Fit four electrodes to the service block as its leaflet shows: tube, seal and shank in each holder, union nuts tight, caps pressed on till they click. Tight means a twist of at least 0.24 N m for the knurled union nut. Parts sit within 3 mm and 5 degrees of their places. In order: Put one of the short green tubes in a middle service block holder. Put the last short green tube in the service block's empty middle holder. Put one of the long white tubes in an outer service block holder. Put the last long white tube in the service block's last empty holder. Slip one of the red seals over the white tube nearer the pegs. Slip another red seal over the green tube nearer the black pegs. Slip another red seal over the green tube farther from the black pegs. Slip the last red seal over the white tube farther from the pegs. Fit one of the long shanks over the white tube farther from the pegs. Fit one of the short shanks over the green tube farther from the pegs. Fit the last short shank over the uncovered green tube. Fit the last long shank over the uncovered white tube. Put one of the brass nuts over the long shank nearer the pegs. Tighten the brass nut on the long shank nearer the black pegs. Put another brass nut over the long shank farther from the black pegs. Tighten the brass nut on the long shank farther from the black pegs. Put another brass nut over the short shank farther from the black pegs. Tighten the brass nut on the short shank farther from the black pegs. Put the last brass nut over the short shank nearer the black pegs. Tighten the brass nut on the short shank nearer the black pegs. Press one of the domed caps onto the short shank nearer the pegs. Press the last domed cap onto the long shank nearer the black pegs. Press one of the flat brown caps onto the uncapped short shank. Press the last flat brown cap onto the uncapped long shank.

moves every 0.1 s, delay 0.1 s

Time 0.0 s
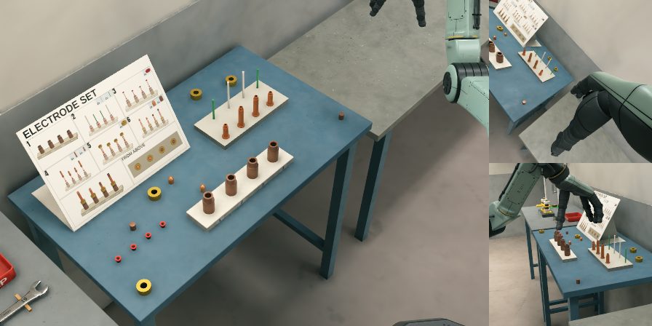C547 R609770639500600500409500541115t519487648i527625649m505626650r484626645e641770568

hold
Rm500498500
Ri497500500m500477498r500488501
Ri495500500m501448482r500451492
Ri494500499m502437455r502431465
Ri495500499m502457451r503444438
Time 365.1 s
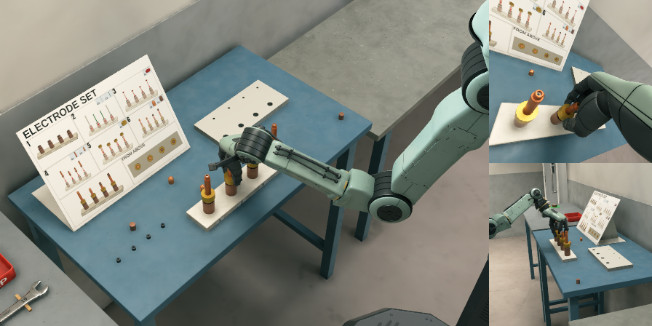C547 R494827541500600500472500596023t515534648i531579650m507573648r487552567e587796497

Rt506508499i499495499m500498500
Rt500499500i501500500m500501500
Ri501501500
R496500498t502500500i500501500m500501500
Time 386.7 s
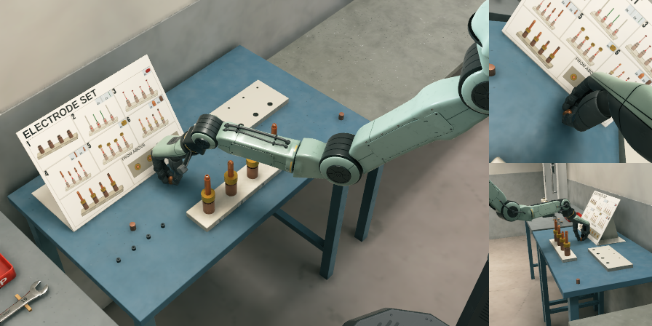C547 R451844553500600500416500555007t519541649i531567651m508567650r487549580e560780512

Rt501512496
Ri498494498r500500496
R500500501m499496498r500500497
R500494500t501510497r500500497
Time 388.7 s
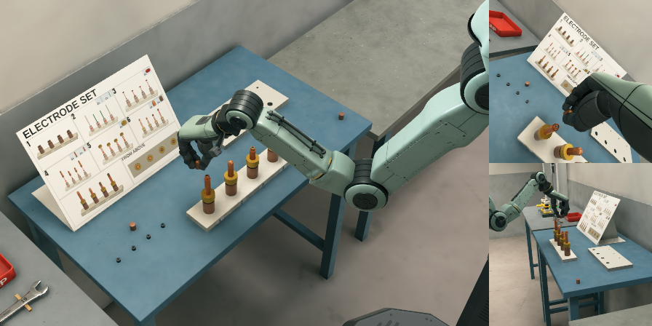C547 R474803530499600501416499555004t519543648i531566650m508567650r487551567e574791501

R508501491
Rt501508498
R501501499t501506498i499495498m500497499
hold
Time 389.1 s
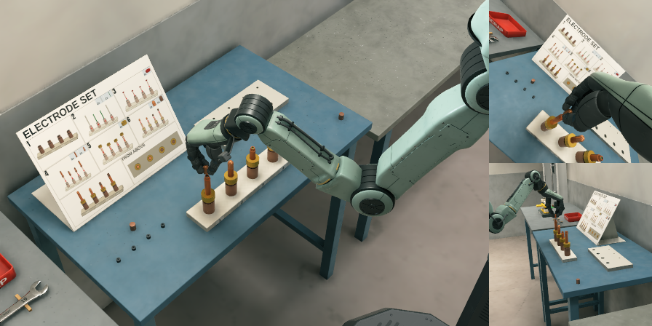C547 R478802525500600500416500555004t519543648i531566650m508567650r487551568e577792499

Rt501507498
hold
R500503500
R500507499
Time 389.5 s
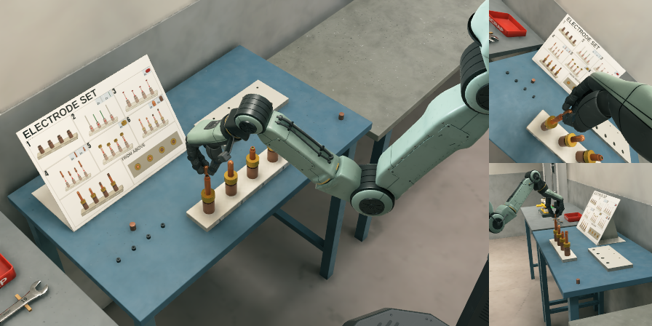C547 R479802525500600500416500555005t519543648i531566650m508567650r487551567e577792499

R500508499
R500507500
R500507500
R500506500
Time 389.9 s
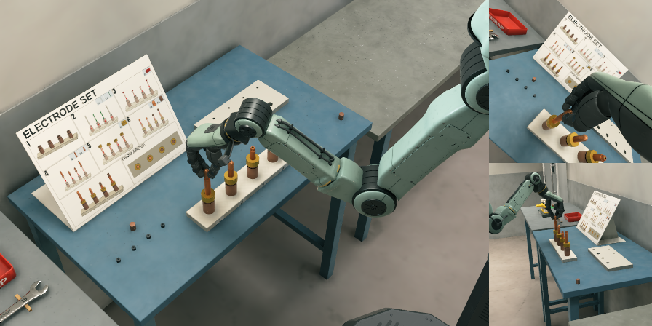C547 R478805525500600500416500555005t519543648i531566650m508567650r487551568e578793498

hold
R500501500
hold
hold
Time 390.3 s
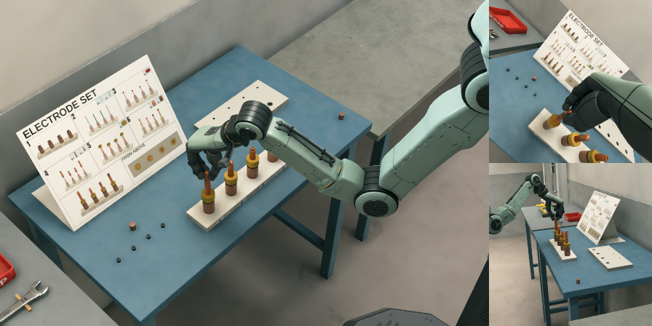C547 R479807525500600500416500555005t519543648i531566650m508567650r487551567e579793498

R500501500t502509497r500500501
R500502500t503516495i498492497m500494497
R500503500t503520494i497490496m500492496
R500505500t503522492i497488495m499491495
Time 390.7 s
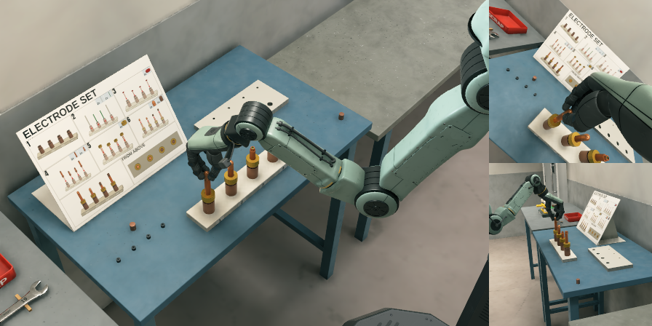C547 R479807525500600500416500555004t520543648i531565650m508567649r487551568e579793498

R500507500t503524491i497487495m499489495r500500499
R500509500t504527489i497486494m499488494
R499511501
R499512500
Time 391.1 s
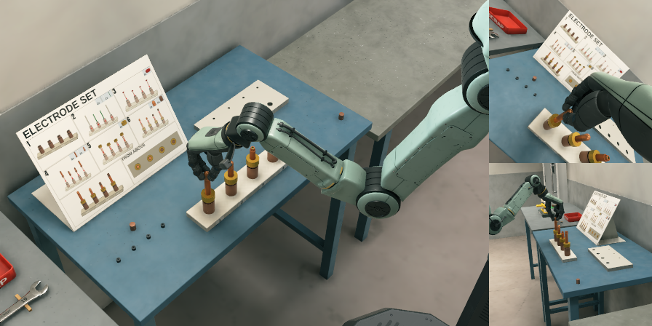C547 R479808525499600500416499555002t519544648i531565650m507566649r487551568e580794498

Rt503527489i497487495
hold
R499507501
R499504501
R499501501
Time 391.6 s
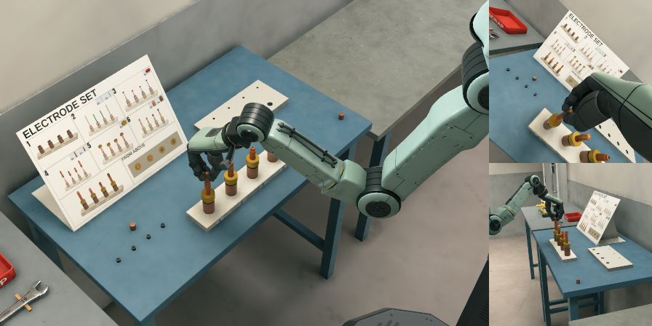C547 R479808525499600500416499555001t519544648i532563649m507566649r487551567e580794498

R499498501
R499497501
R499495501
hold
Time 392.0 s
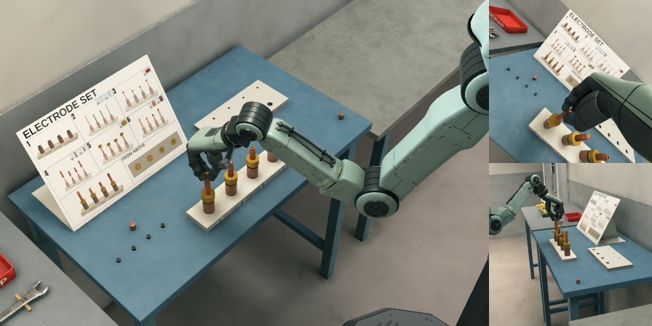C547 R479808525501600500416500555001t519544648i532563649m507567649r487551567e579794498

hold
Rt502520493i497492497m500491496
Rt501507498i499497499m500497499
Rt500499500i500500499m500501500
Ri500500499
Ri500501500m500501500
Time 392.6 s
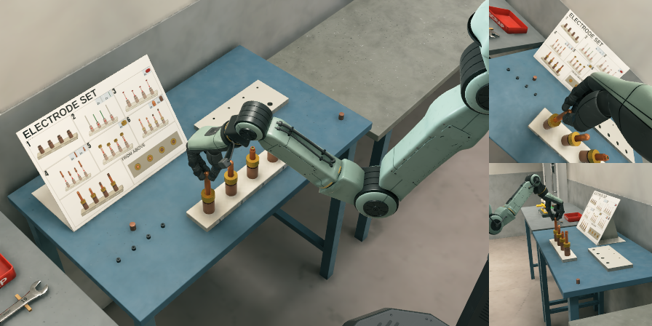C547 R479807525500600500416500555004t519542649i532564649m507568650r487551567e579793498

Rt500500499i500501500m500501499
Rt500498499i500503500m500503500
Rt500495499i501509500m500506500r500499503
Rt501495501i499510501m501505501r500498507
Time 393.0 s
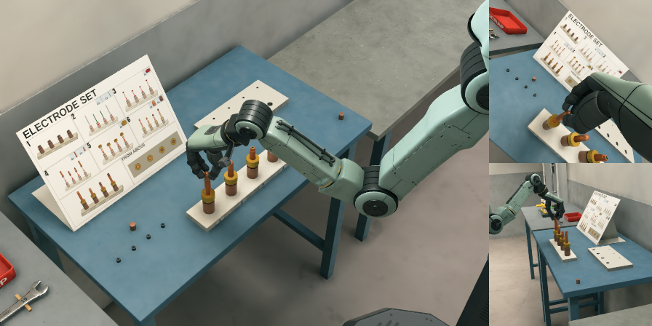C547 R479806525500600500416500555009t519540648i532567649m507570649r487551568e579793498

Rt501497501i499506501r500497508
R500499500t500500501r500499507
R500493500m500501500r500500505
R499486499t500499500i500502500m500503500r500500503
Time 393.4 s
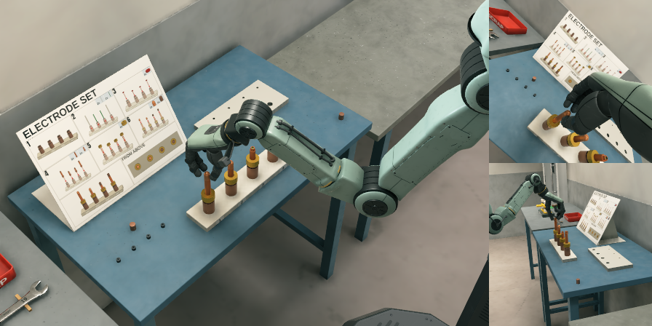C547 R479806525500600500416500555018t519537649i531575650m508574650r487549577e579793498

R496484499t500497500i500504500m500505500
R491486498r500500501
R483495496500501500500
R475505494500502500500
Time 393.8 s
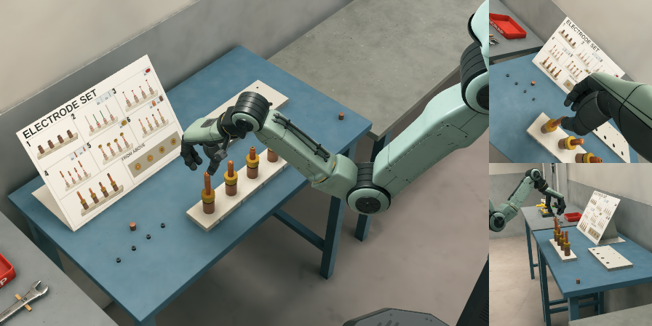C547 R476800524500600500416500555025t519534649i531578650m508579650r487548579e574791499

R467516492500503500500
R461522491500504500500
R460525491500504500500
R460527491500504501500
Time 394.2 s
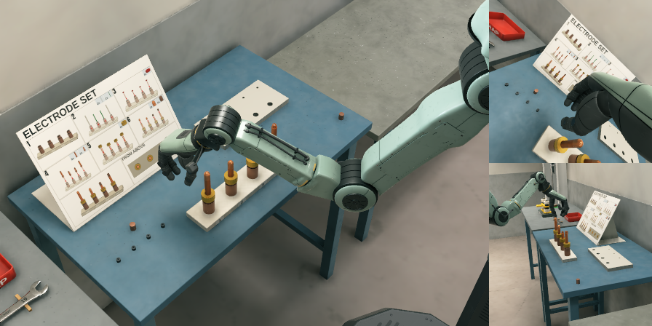C547 R460807521501600500419501559026t519534649i531578650m508579650r487549580e566787497

R462528491500504502500
R464527491500505502500
R467525492501504501500
R470524493501503501500
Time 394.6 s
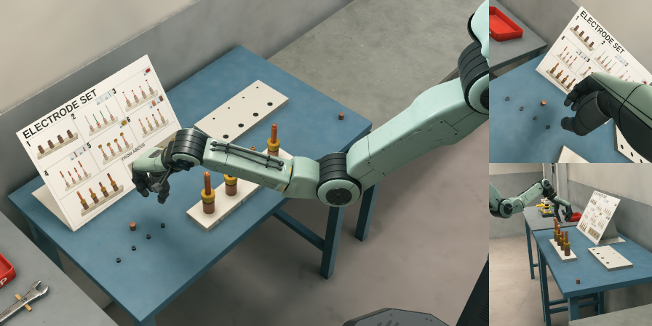C547 R444819516501600499424501564026t519534649i531579650m508579650r487549580e555779495

R473522494500503502500
R476520494500503502500
R480519495
R486516497500501501500
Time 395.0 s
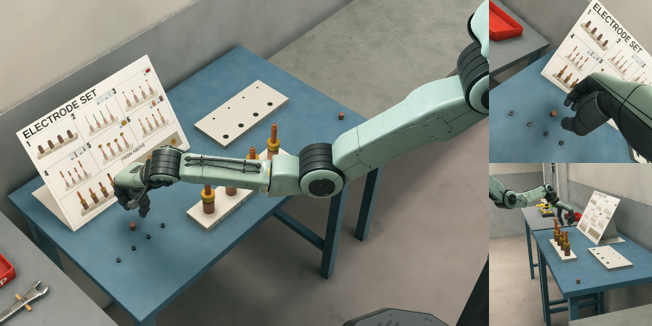C547 R432829514501600500426501568026t519534649i531579650m508579650r487549580e544769494

R491512498500501501500
R496507500
hold
hold
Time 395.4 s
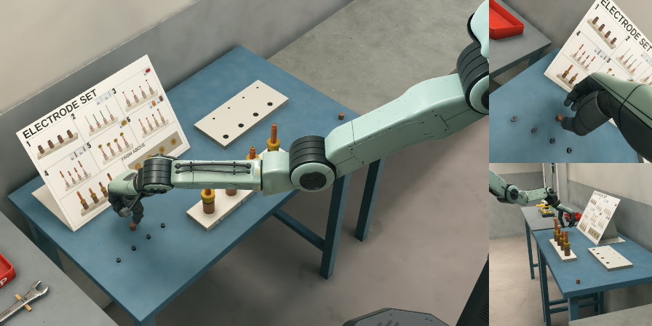C547 R429834513501600500427501568026t519534649i531579650m508579650r487549580e539763493

hold
R500507499t500503500i499498500m500499500
R500515499t500506500i500494500m500495500
R501519499t500506500i500494500
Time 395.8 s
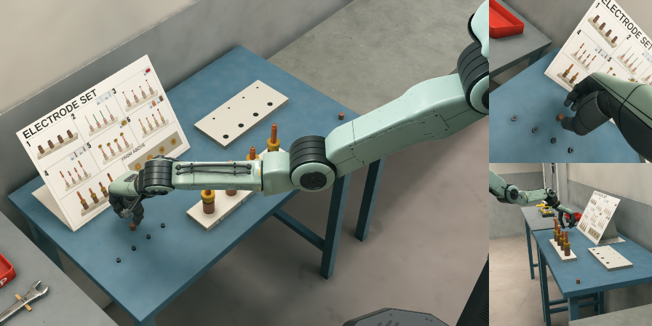C547 R429836513500600500427500568023t519535649i531577650m508578650r487549580e539763493

R500520500t500505500i500494500m500495500
R500517500t500505500i500494500m500495500
R500510500t500505500i500494500m500495500
R501504500t500500499i500493500m500495500
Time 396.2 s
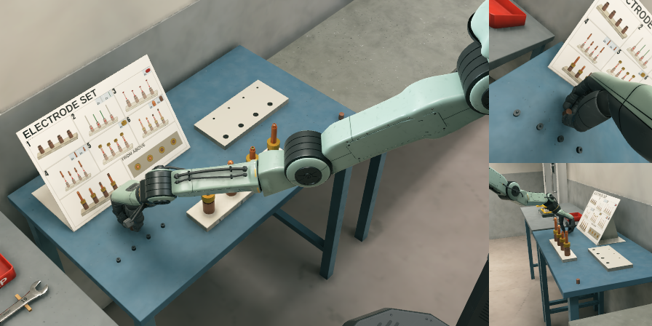C547 R429844513500600500427500568009t519542649i531569651m508571650r487549580e536760493

Rt500502499i499498499m500499499
Rt501506498i499497498m500499498r500500499
Rt501511497i499497498m500498498r500500496
Rt501512497i499495498m500496499
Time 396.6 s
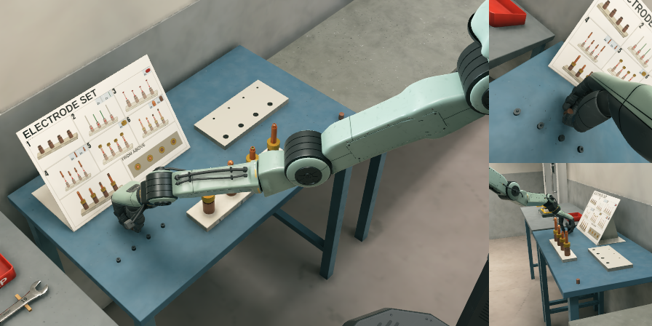C547 R429844513500600500427500568007t519543648i531567650m508570649r487549579e536760493

Rr500500496
R500499500r500500497
R500492501t501506499i499496499m500497499r500500497
R502484502t501506498r500501497
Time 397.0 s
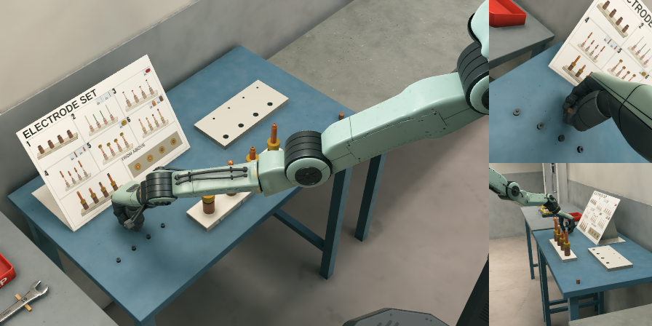C547 R429844513500600500427500568006t519544648i531568650m508570650r487549574e536760493

R507480508r500501497
R512479513t501508497i499495498m500496498r500501497
R516480519t501509498r500501497
R520481523t502510497i499494498m500495498
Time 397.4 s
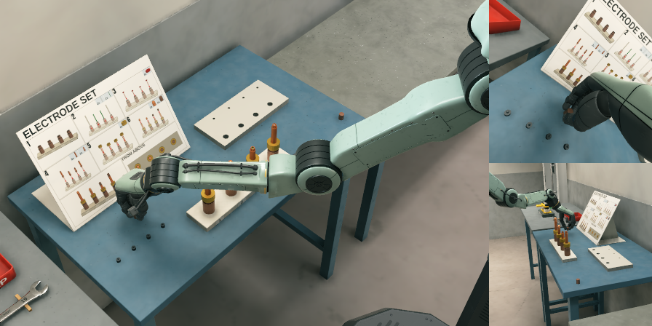C547 R433835517500600500427500568006t519544648i531567650m508570650r487550570e543768494

R524483526r500501498
R529483531
R533483534t501509497
R536483534
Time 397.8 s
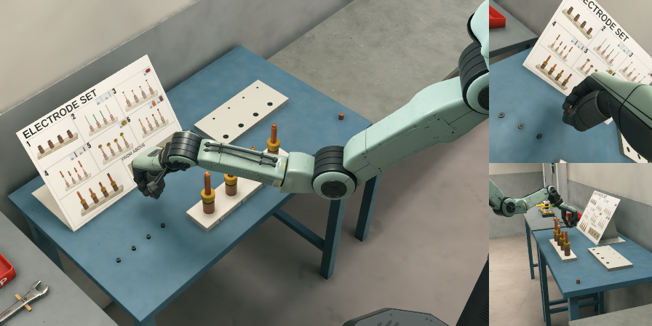C547 R444827529499600500427500568005t520544648i532567650m508570650r487551567e553777499

R538483532
R541483528
R543484524
R545485521
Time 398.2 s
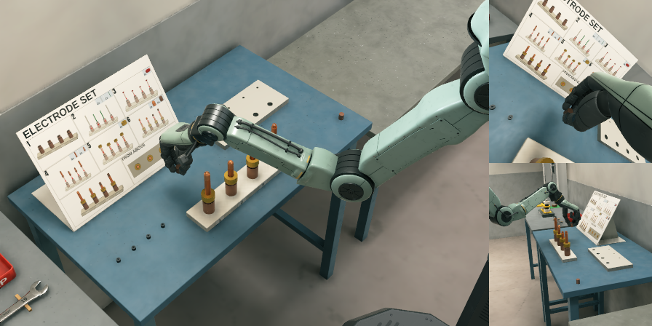C547 R462819543499600500427499568005t519544648i532567650m508570650r487551567e565786504

R546485518
R548485515
R549486513
R548487512
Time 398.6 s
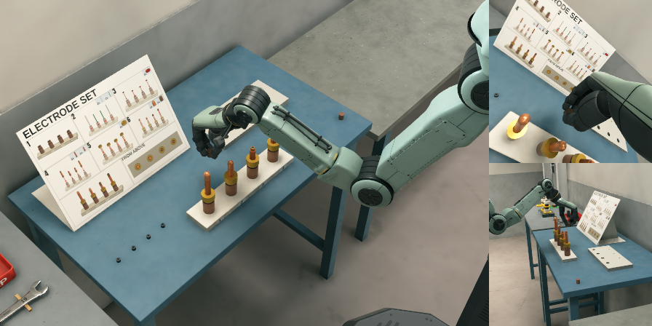C547 R482812550499600500427499568005t519544648i532567650m508570650r487551567e579792505

R547488511
R542492510
R535496508
R525500506
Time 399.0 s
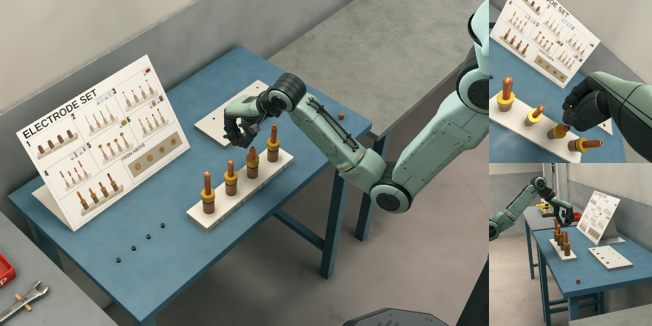C547 R502808555499600500427499568005t519544648i532567650m508570650r487551567e591797505

R515503504
R506504502t501508498i498495498m500496498r500501500
Rt501506499i498496499m500497499
R500500500
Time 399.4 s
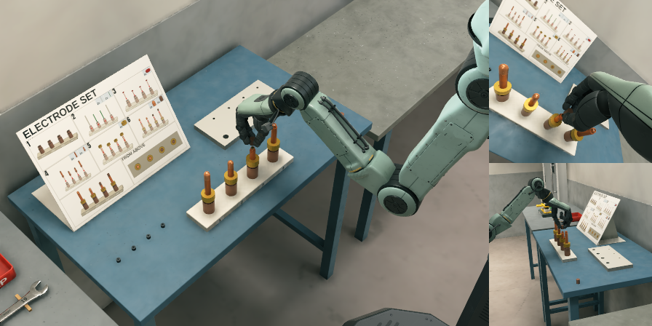C547 R508809556500600500427500568006t519543648i531567650m508570650r487552567e596798504

hold
R500500500t501507498
R500504500
R500507500
